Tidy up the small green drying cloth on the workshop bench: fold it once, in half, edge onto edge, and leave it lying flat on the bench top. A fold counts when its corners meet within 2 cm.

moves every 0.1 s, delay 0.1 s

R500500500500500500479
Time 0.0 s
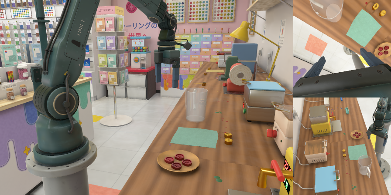C515 R519544462500600500546500411110

R507503495500495500500
R517509487500488500460
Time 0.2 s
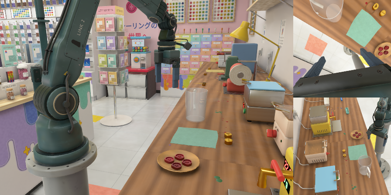C515 R519545462500600500547500412109

R528515478500483500471
R535519472500481500472
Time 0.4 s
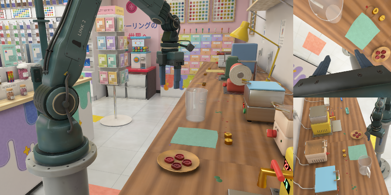C515 R523547459500600500555500416069

R540522469500481500500
R540524469500481500479
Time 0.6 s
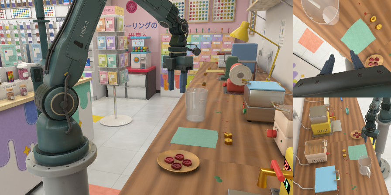C515 R530551453500600500565500424048

R539525470500481499500
R538527470500480499500
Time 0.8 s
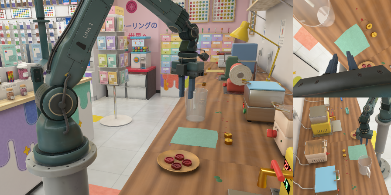C515 R538555447499600500574501433028

R537529472500480499500
R536532472500480500500
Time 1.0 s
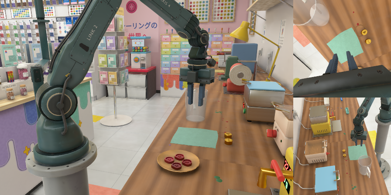C515 R545561441500600500583500444028

R531532476500481500500
R525529480500481500500
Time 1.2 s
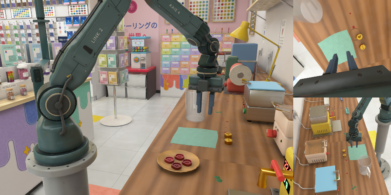C515 R552567436499600500589501455028

R517523487499485499500
R510515492
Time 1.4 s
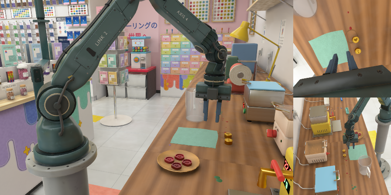C515 R557573432499600500594501467028

R504507497500498499500
hold
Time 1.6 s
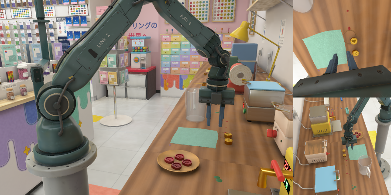C515 R558575431500600500596500471028

R500500500500500500500
hold
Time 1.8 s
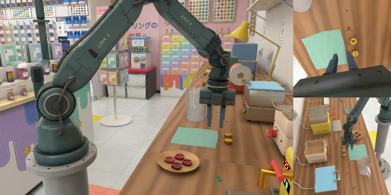C515 R559575431500600500596500471028

hold
R501513500
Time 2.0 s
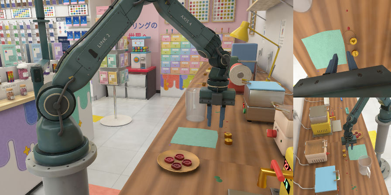C515 R559575431500600500596500471028

R502524500
R501529500
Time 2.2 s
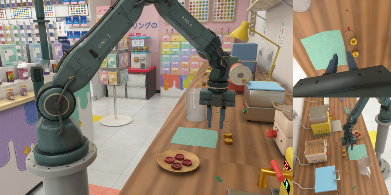C515 R559578431500600500596500471028

R501523500
R500518500
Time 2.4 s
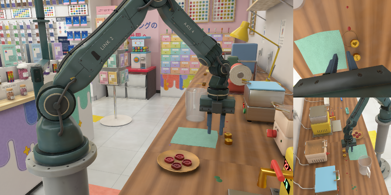C515 R559583431500600500596500471028

R500512500
R500507500
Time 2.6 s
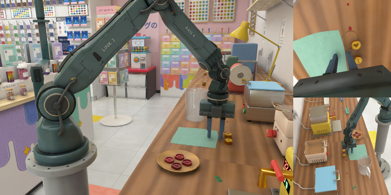C515 R559587431500600500596500471028

R500503500
hold
hold
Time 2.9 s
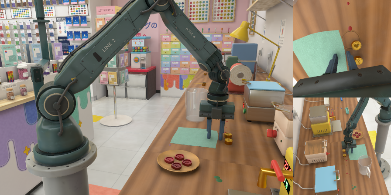C515 R559587431500600500596500471028

R499503500500500500494
R497503501500500500489
R496503501
R495503502500500500484
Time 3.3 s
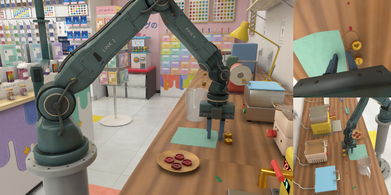C515 R559587431500600500596500471027

R496503501
R497503501500500500497
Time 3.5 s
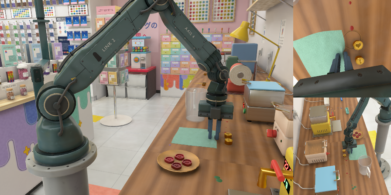C515 R558587431500600500596500471011

R496503501
R496503501500500500497
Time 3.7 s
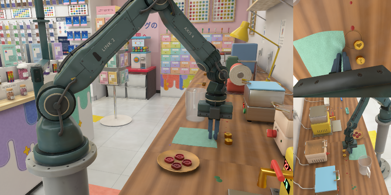C515 R558587432500600500596500471007

R496503501
hold
